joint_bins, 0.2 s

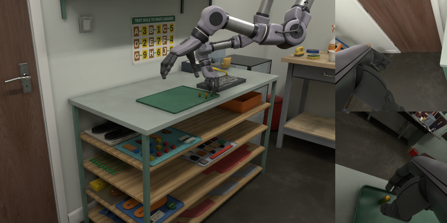R joints 7 0 72 33 -95 -117, 348 -183 895, 0 1 -100, -42 91 0, 26, tips 15 26 125, 22 67 126, 5 67 125, -11 40 66, -27 38 59. L joints 22 22 85 23 -70 -2, 593 425 1133, 0 0 -100, -100 0 0, 96, tips 15 12 123, 26 -105 124, 5 -106 125, -16 -106 122, -40 -102 103. Torso joints 727. Base. Camera 698 1483 1389, -5 -94 -35, -100 5 1

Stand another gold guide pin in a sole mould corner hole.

130 128 122 128 132 126 69 128 128 128 128 128 128 128 128 128 128 128 128 128 128 128 128 128 128 128 128 128 255 128 128 128 128 128 128 128 128 128 128 128 128 128 128 128 128 128 128 128
